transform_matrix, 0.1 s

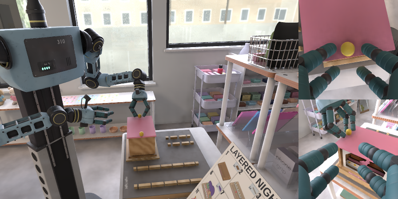R 266 113 224, 29 91 -31, 95 -30 1, 27, tips 18 -21 131, 19 21 131, -19 22 131, -19 -22 131. L 312 297 155, 31 -44 -84, -86 -51 -5, 32, tips 19 25 130, 19 -23 131, -19 -20 130, -19 20 130. Base. Camera 884 -422 637, -53 75 -39, 82 57 -2
right matrix: 0.088 0.954 0.288 0.266 0.294 -0.301 0.907 0.113 0.952 0.005 -0.307 0.224; gripper: 0.027; thumb: 0.018 -0.021 0.131; index: 0.019 0.021 0.131; middle: -0.019 0.022 0.131; ring: -0.019 -0.022 0.131
left matrix: 0.404 -0.861 0.310 0.312 -0.743 -0.506 -0.438 0.297 0.534 -0.053 -0.844 0.155; gripper: 0.032; thumb: 0.019 0.025 0.130; index: 0.019 -0.023 0.131; middle: -0.019 -0.020 0.130; ring: -0.019 0.020 0.130
base: 0.000 0.000 0.000

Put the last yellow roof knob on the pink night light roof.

right matrix: 0.089 0.954 0.287 0.266 0.294 -0.301 0.907 0.113 0.952 0.004 -0.307 0.224; gripper: 0.026; index: 0.019 0.022 0.131; ring: -0.019 -0.023 0.131
left matrix: 0.404 -0.861 0.310 0.312 -0.743 -0.506 -0.438 0.297 0.534 -0.054 -0.844 0.154; gripper: 0.034; thumb: 0.019 0.027 0.131; middle: -0.019 -0.022 0.131; ring: -0.019 0.023 0.131
